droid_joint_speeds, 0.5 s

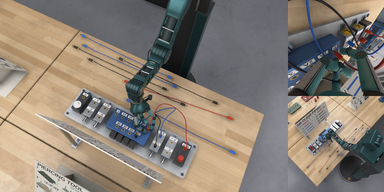R joints 1 28 82 7 -106 -54, 599 95 70, 42 61 -67, 39 55 74, 30, tips 0 30 105, 18 10 152, -18 10 152. Torso joints 690. Base. Camera 975 245 1233, -40 -19 -90, -46 89 2

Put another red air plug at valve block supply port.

[-0.08, 0.09, 0.06, -0.15, -0.22, 0.08, 0.80, 0.000, 0.000, 0.000, 0.000, 0.000, 0.000, 0.000, 0.000, 0.000, 0.000, 0.000, 0.000, 0.000]
